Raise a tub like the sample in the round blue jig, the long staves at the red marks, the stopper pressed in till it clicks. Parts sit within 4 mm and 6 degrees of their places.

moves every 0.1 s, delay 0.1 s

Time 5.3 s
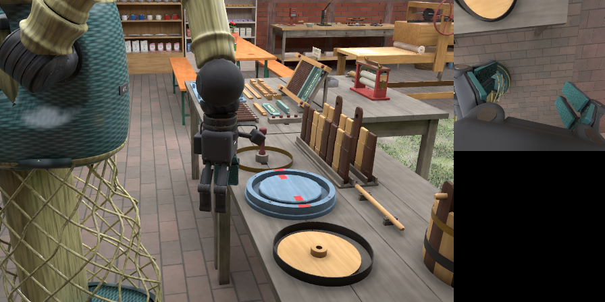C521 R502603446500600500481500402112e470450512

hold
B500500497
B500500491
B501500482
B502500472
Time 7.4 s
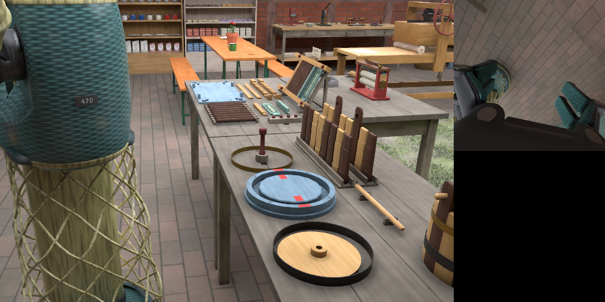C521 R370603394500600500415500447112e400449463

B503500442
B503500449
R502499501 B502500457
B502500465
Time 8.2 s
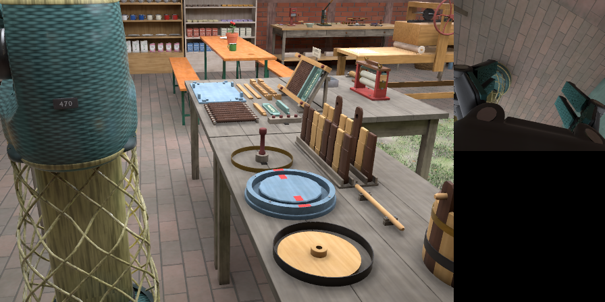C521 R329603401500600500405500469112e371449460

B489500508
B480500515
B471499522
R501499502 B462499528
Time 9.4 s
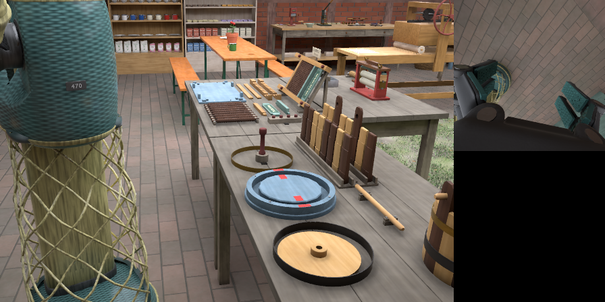C521 R353603443500600500417500445112e378450508

B433497544
B437497542
B441498539
B447498535
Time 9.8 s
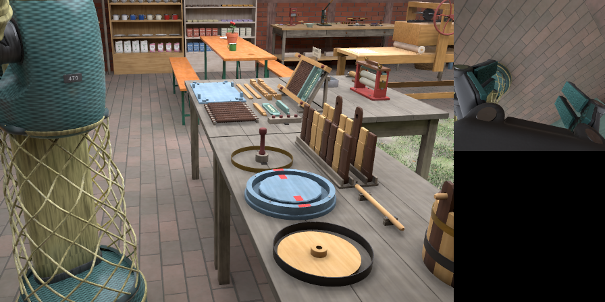C521 R360603467500600499425499434112e376450535

B453498532
B460499526
B469499520
B478499515
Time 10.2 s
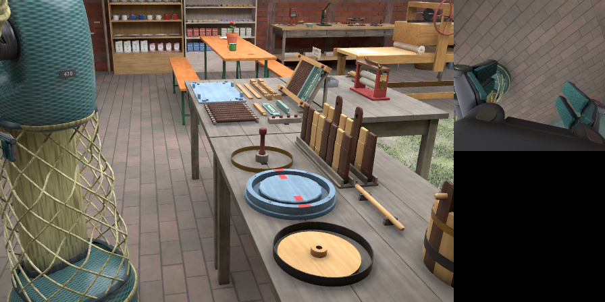C521 R363603483500600499431499427112e371450554

R500501498 B486499509
B495499504
B503499508
B509500518
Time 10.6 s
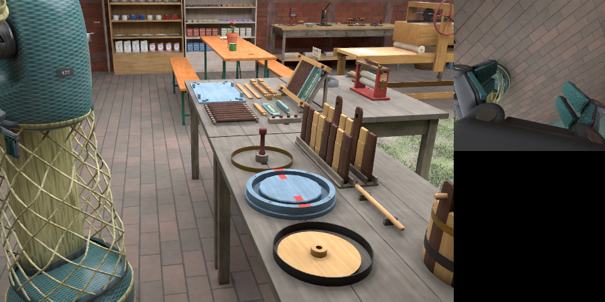C521 R363603487500600499433500426112e369449560

R503501500 B514500531
B519500541
R502500501 B523501551
R502500501 B527501560
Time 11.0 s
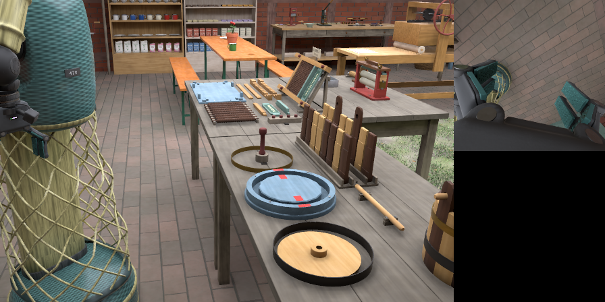C521 R384603487500600499440500420112e381449559

B530501566
B533502573
B535502579
B536503580
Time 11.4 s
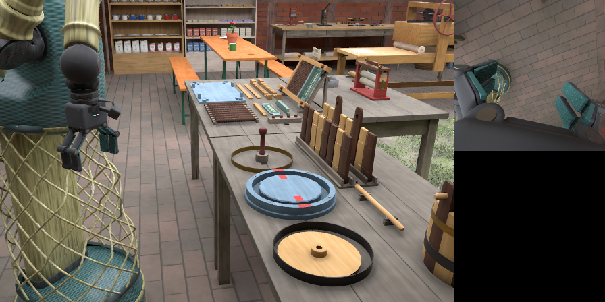C521 R430603495500600500458500409112e410450565

R501499501 B537503582
B538503580
B537503578
B535503575
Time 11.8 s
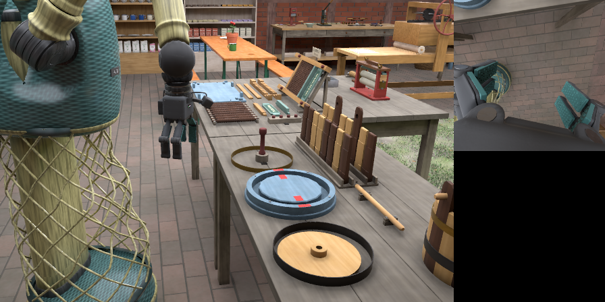C521 R480603515500600500480500402112e445450579

B532503570
B529502563
R498499500 B526502555
B523502546
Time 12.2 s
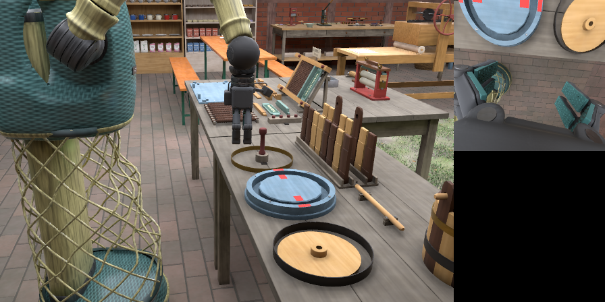C521 R518603542500600499501499400112e471450598

B518501536
R499500499 B513501525
B507501515
R497499498
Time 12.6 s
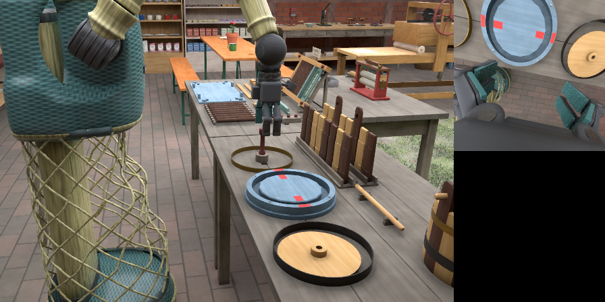C521 R535603558500600499511499401112e484450610

hold
hold
hold
hold
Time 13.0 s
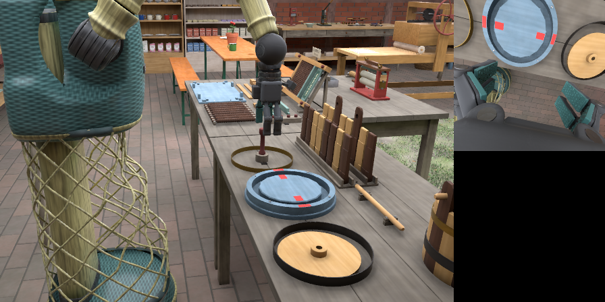C521 R535603557500600500511500401112e485449611

R500499501
hold
hold
hold
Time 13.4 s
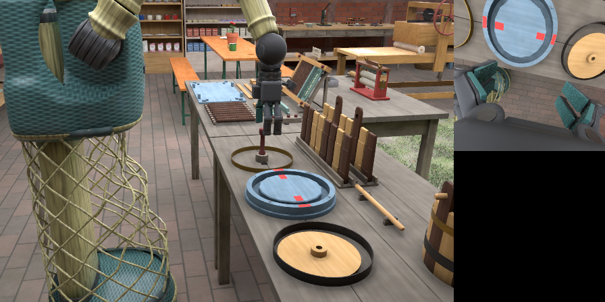C521 R535603558500600500511500401112e485449611

R501500501 B500500500
R502500502500499500500
R506500504500496500500
R511501507500493500500
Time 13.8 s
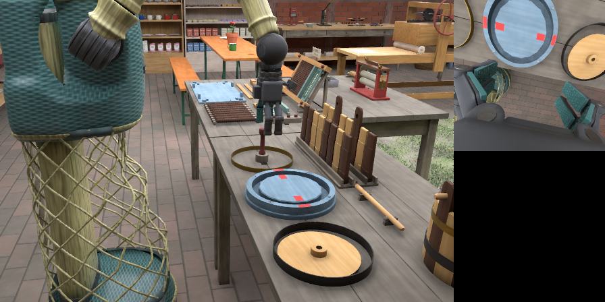C521 R536603558500600500513500401112e485450611

R517502511500488500500
R524503515500484500500
R532503520500480500500e509509504
R538504524500475500460e511511505
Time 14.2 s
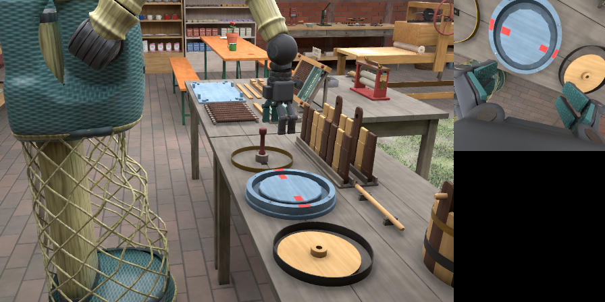C521 R545604563500600500532500405112e487451611

R544505529500471500460e514513502
R548505530500469500460e516515499
R550505530500469499460e517517497
R550505531501468499460e518518496
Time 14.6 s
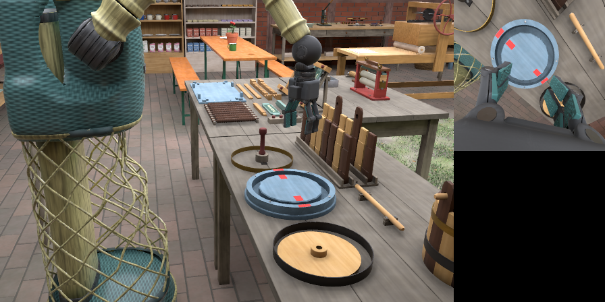C521 R565606575499600499570500429063e493457612

R550506532501467500474
R550506532500468500500
R549506530500469499500
R546506528501470499500e519525494
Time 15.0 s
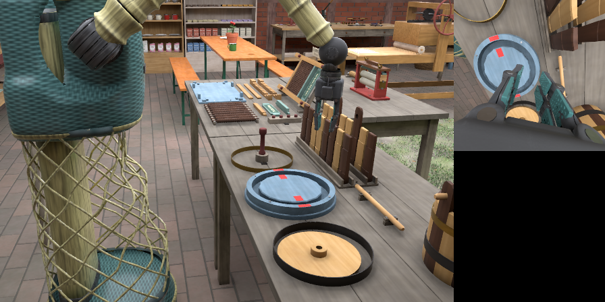C521 R587609589499600499595501470034e502467611

R541506525501474499500
R535506522501478499500
R528506518501482499500
R521506513500486499500
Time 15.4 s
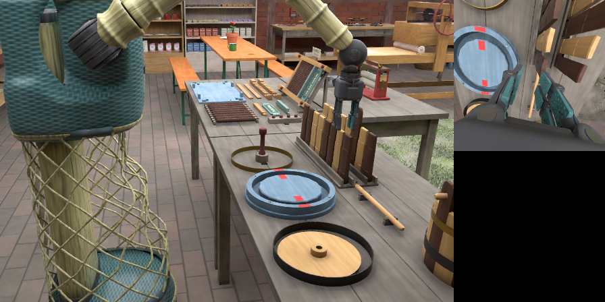C521 R604612599499600500600501508034e510478609

R511507507500492499500
R504507503500497499500
R501505501
R500502501
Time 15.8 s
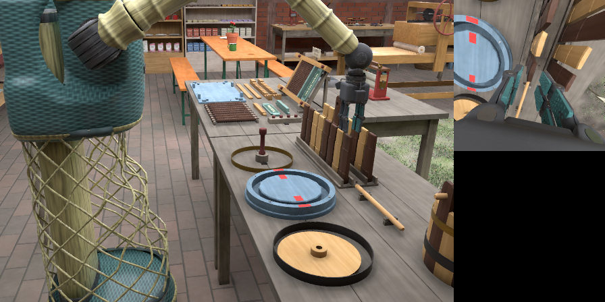C521 R609615602500600499598500518034e513484608

R500501500
hold
hold
hold
R500509502
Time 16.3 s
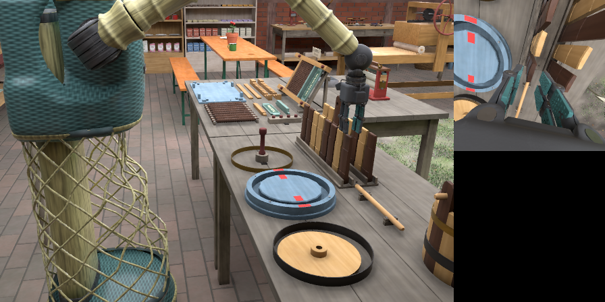C521 R609615602500600499598500518034e514484608

R500518502
R500523502
R500521501e507513502
R499514500e505509502
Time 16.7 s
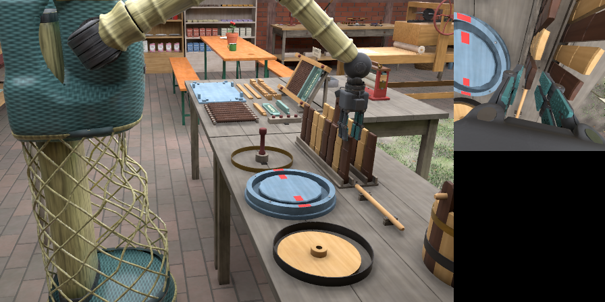C521 R609623603500600499598500518034e516488608

R499508500e503505501
Re501502500
hold
R500499500500500500466
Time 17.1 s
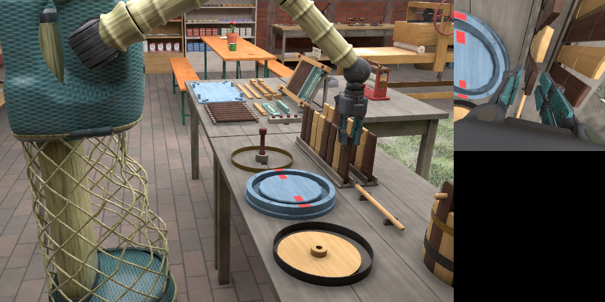C521 R609626603500600499598500518034e517491608

hold
hold
hold
hold
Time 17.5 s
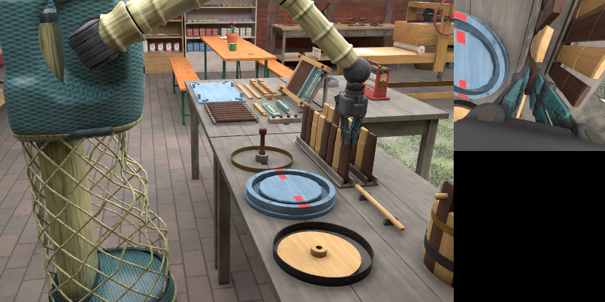C521 R609626603500600499598500518013e517491608

hold
R499499500
R499497500
R500492501
R500488501
R499483500
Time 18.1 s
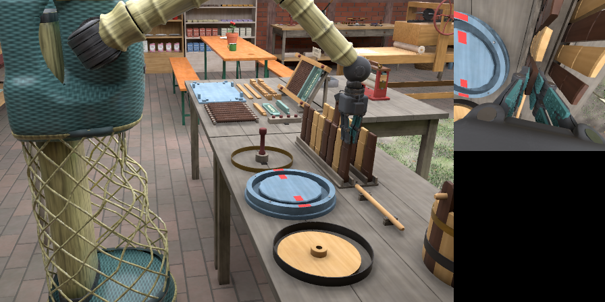C521 R609624603500600499598500518013e517490608

R496480499
R485481497500504500500
R472484495500509500500e484474506
R459489493500512501500e480470508
